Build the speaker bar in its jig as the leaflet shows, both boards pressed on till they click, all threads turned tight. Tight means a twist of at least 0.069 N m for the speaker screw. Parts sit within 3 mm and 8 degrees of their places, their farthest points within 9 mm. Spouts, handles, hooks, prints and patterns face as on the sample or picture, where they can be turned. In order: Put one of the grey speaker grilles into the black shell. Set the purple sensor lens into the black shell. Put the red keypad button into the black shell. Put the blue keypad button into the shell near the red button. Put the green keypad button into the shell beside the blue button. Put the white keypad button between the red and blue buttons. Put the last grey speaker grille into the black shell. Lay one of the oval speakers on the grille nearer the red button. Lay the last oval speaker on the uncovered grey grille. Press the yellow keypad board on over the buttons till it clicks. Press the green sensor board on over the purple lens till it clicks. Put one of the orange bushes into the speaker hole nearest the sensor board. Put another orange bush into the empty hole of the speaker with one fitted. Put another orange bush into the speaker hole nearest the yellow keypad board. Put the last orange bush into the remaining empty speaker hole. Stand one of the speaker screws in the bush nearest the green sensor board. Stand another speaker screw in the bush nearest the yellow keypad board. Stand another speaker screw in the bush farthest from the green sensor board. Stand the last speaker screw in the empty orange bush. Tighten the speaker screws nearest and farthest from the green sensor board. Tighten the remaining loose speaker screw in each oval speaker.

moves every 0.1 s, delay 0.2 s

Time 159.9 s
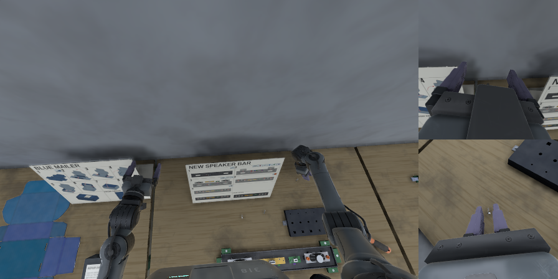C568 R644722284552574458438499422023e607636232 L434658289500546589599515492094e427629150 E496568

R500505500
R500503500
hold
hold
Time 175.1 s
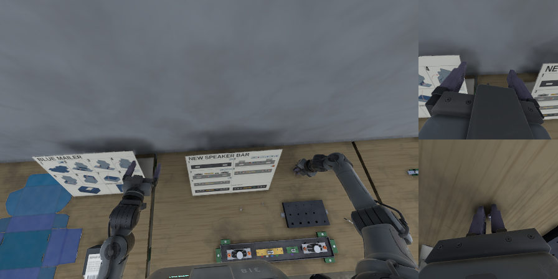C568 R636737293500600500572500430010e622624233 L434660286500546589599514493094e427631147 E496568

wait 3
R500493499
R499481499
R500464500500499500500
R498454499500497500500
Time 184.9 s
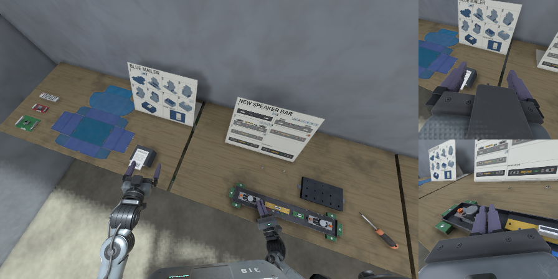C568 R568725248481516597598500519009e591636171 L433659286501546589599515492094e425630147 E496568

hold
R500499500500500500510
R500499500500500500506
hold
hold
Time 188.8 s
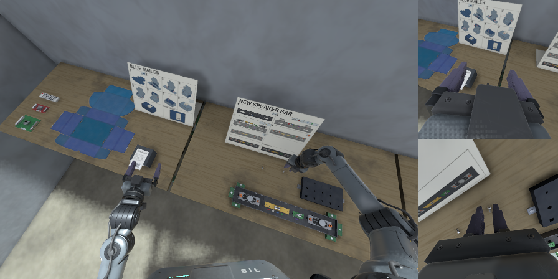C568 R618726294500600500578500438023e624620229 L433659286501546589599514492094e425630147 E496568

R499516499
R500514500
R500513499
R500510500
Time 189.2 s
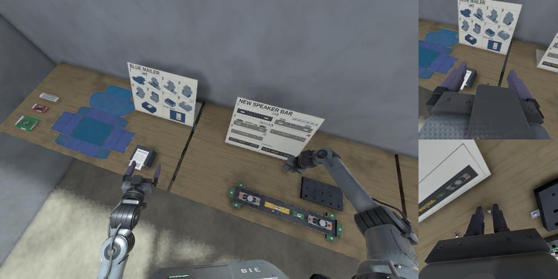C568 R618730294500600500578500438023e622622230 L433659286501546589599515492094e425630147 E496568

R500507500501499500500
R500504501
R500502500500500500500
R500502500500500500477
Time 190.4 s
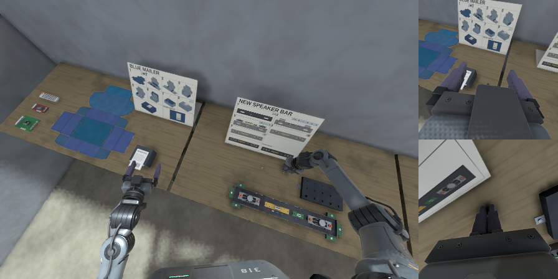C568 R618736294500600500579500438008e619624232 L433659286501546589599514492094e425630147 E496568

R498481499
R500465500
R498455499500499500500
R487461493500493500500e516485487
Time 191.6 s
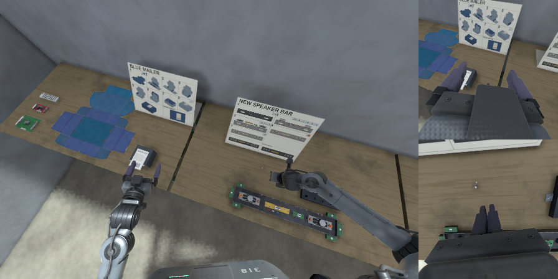C568 R585714278504597525599500485008e633612213 L433659286501546589599514492094e425630147 E496568

R469499485517490499500e494506480
R470499486518491500500e489512481
R472499486519492500500
R470499486521493501500
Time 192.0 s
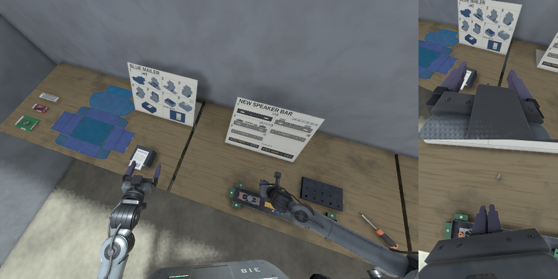C568 R570713271499588548600501501008e632614201 L433659286501546589599514492094e425630147 E496568

R465499484524493502500
R462499482527493502500
R462499482529494503500
R464499483528495504500
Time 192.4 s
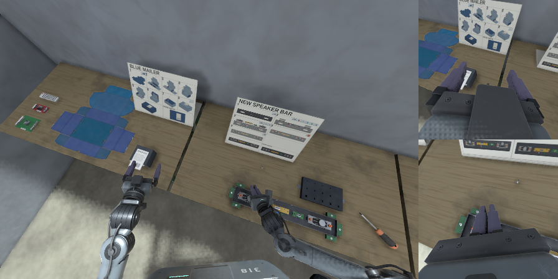C568 R556712264490568573599501513008e623623191 L433659286501546589599514492094e425630147 E496568

R466498484527497505500
R470500486525498505500
R477507489519498504500
R485514494512499503500
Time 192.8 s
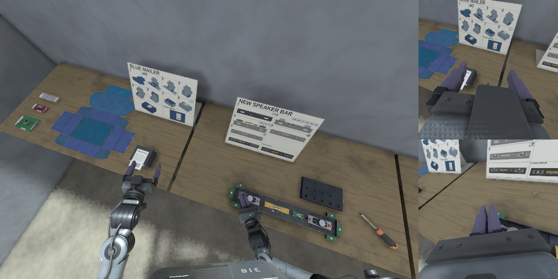C568 R541712257482532593598500519008e605634182 L433659286501546589599515492094e425630147 E496568

R494521498
R498522499
R501513500
hold
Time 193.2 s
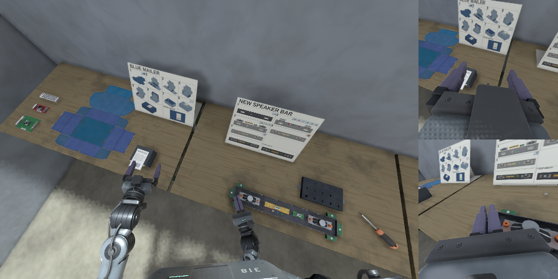C568 R535719254480516597598500520008e586642180 L433659286501546589599515492094e425630147 E496568

hold
hold
R502501501
R506501502
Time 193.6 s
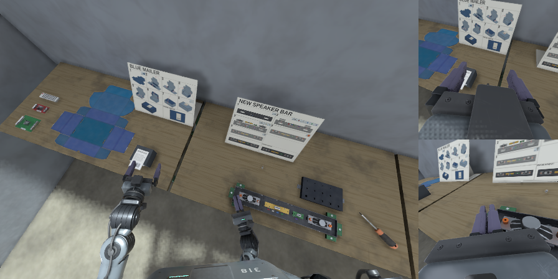C568 R535721255480517597598500520008e584643180 L433659286501546589599514492094e425630147 E496568

R512500503
R516500504
R517500504
R514500504
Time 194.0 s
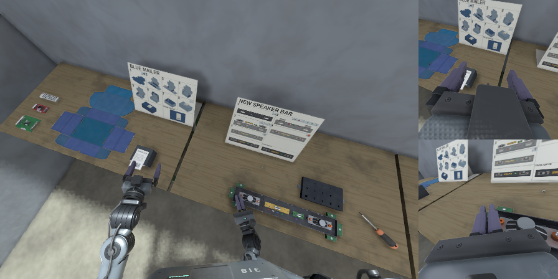C568 R539721255480517597598500520008e585642180 L433659286501546589599515492094e425630147 E496568

R509501502
R504503501
hold
hold
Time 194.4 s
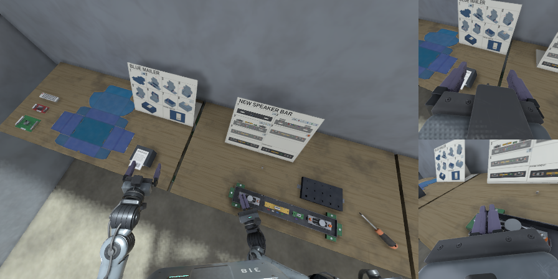C568 R544721257480517597598500520008e589642181 L433659286501546589599514492094e425630147 E496568

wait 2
R500501499
R500502499
R500503500
R500503501
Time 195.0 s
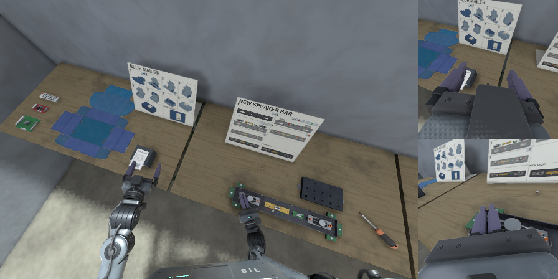C568 R544722257480517597598500520008e588642181 L433659286501546589599515492094e425630147 E496568

R500503500
hold
hold
R500500499
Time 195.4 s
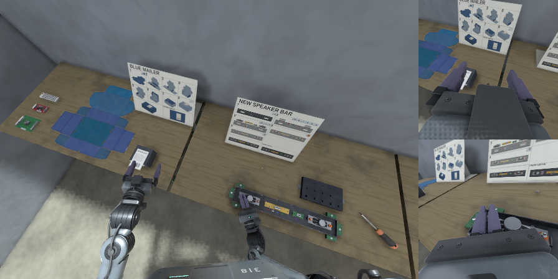C568 R544723257480516597598500520008e587642181 L433659286501546589599514492094e425630147 E496568

R500498499
R501497500
hold
R501501500
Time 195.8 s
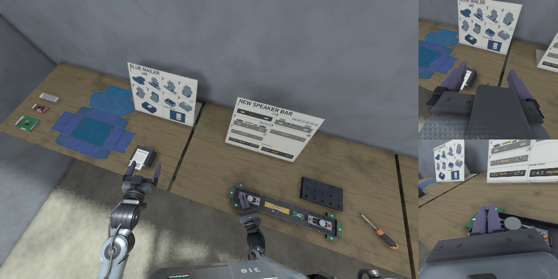C568 R544722257480517597598500520008e588642181 L433659286501546589599514492094e425630147 E496568

R500504500
R500504500
hold
R500503500
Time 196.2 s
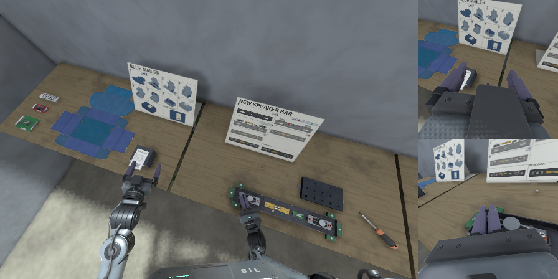C568 R545723257480517597598500520008e588642181 L433659286501546589599514492094e425630147 E496568

hold
hold
R500500500
R499498500
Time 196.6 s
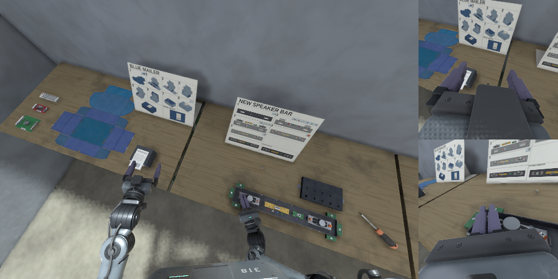C568 R545723257480516597598500520008e587642181 L433659286501546589599514492094e425630147 E496568

R498497499
R498498499
R499501500
R499503500
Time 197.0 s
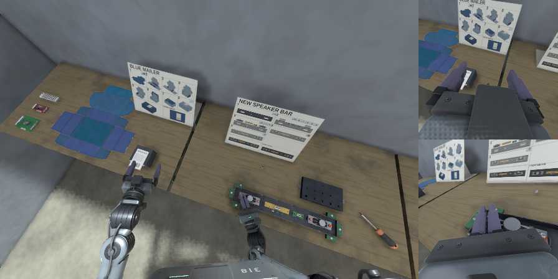C568 R544722257480517597598500520008e588642181 L433659286501546589599514492094e425630147 E496568

R500504500
R500503500
hold
hold
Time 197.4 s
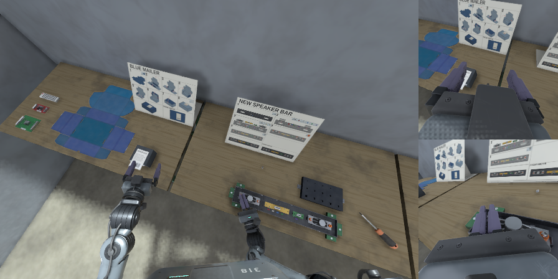C568 R544723256480517597598500520008e587642181 L433659286501546589599515492094e425630147 E496568

R500499500
R499495499
R495494498
R490497498
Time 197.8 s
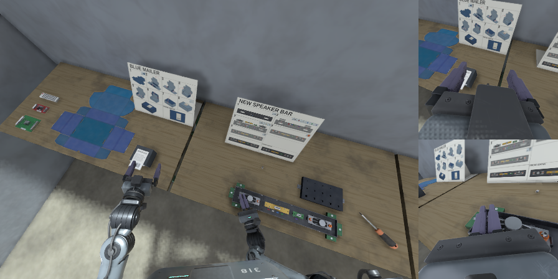C568 R544723257480517597598500520008e587642181 L433659286501546589599515492094e425630147 E496568

R484499497
R482499496
R486499496
R491500497
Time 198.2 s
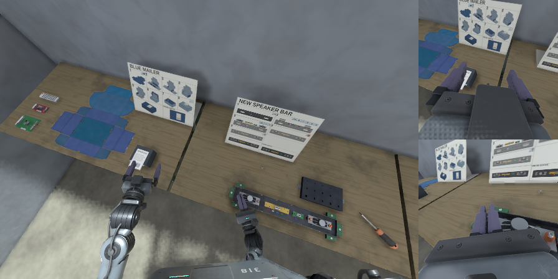C568 R541721256480517597598500520008e586642180 L433659286501546589599515492094e425630147 E496568

hold
R499500500
hold
hold
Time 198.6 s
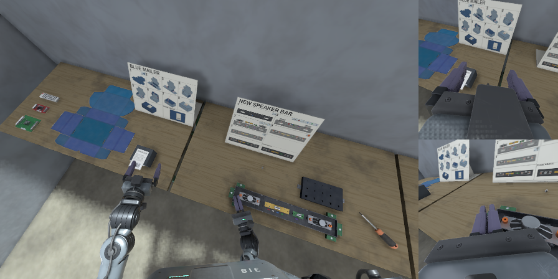C568 R535721254480517597598500520008e584643180 L433659286501546589599514492094e425630147 E496568

R503500501
R506500502
R511500503
R515500504
R516500504
R514500503
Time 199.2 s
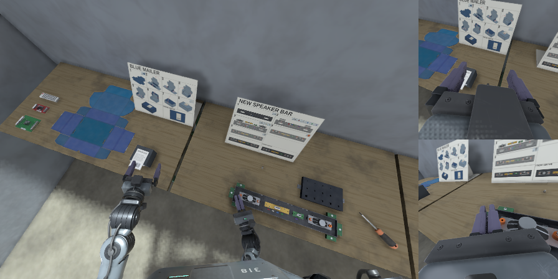C568 R538721255480517597598500520008e586642180 L433659286501546589599515492094e425630147 E496568

R508502501
R503504501
R501503501501500500500
hold
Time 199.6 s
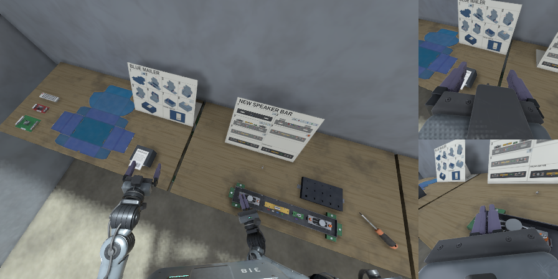C568 R544721256480517597598500520008e589641181 L433659286501546589599514492094e425630147 E496568

hold
hold
hold
R500501500
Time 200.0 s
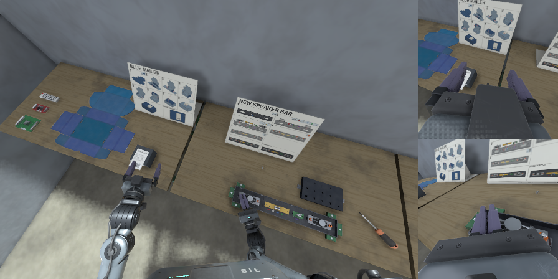C568 R544722257480516597598500520008e588642181 L433659286501546589599515492094e425630147 E496568

R500503500
R499504500
hold
R500502499
hold
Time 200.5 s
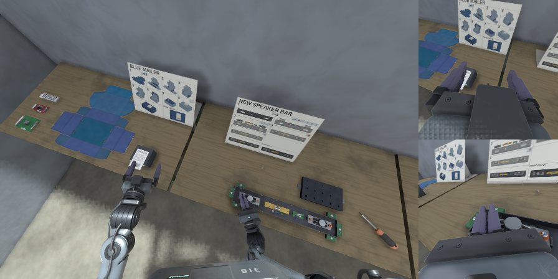C568 R544723257480516597598500520008e586642181 L433659286501546589599514492094e425630147 E496568

hold
R500500500
R499498500
R499497501
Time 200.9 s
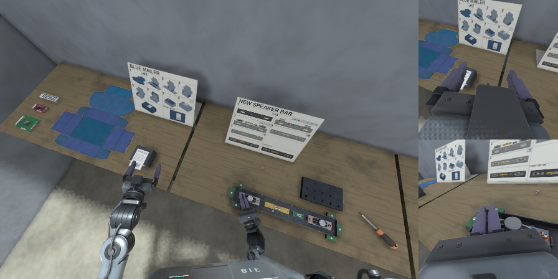C568 R544723257480516597598500520008e586643181 L433659286501546589599514492094e425630147 E496568

hold
R500501501
R500503501
R500503501
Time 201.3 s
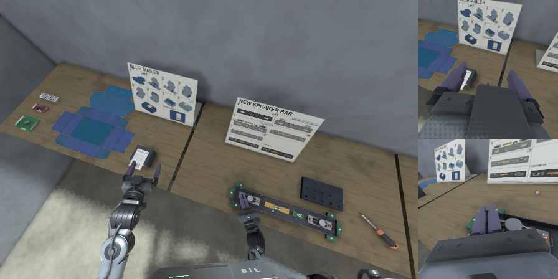C568 R544722257480516597598500520008e588642181 L433659286501546589599514492094e425630147 E496568

R500503500
hold
hold
R500500500
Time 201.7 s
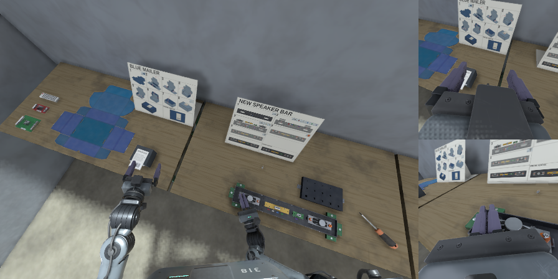C568 R544723257480516597598500520008e586643182 L433659286501546589599515492094e425630147 E496568

R500498500
R501497499
R503498499
R502501500
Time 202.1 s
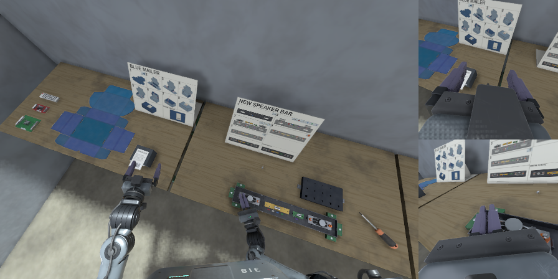C568 R544722257480516597598500520008e587642181 L433659286501546589599514492094e425630147 E496568

R501503500
R500503500
R500502500
R500502500
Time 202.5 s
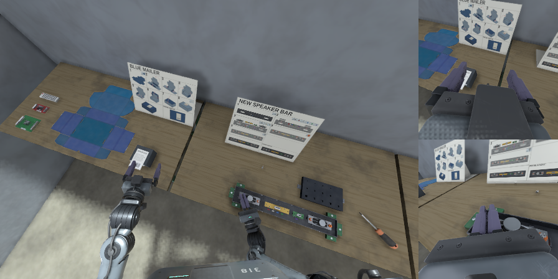C568 R544723257480516597598500520008e587642181 L433659286501546589599515492094e425630147 E496568

hold
hold
R500500500
R499498500
R497497499
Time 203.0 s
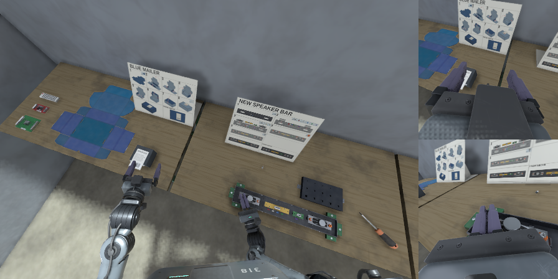C568 R544723257480516597598500520008e587642181 L433659286501546589599515492094e425630147 E496568

R496498499
R497501499
R499503500
R500503501
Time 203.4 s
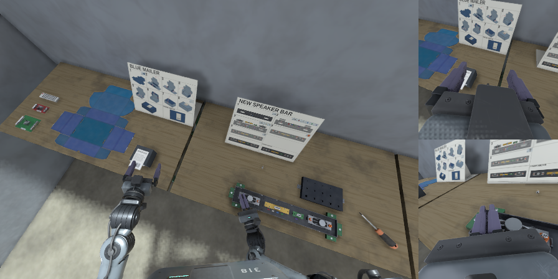C568 R543722257480516597598500520008e587642181 L433659286501546589599514492094e425630147 E496568

R500503500
hold
hold
R500498500
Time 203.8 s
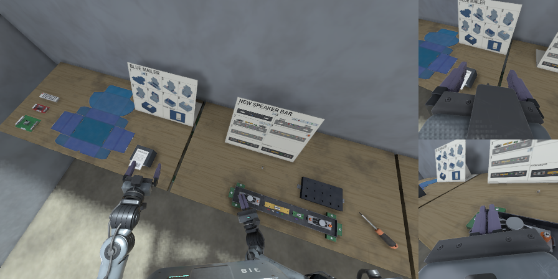C568 R543723257480516597598500520008e586643181 L433659286501546589599514492094e425630147 E496568

R499495500
R495495499
R491497497
R486498496
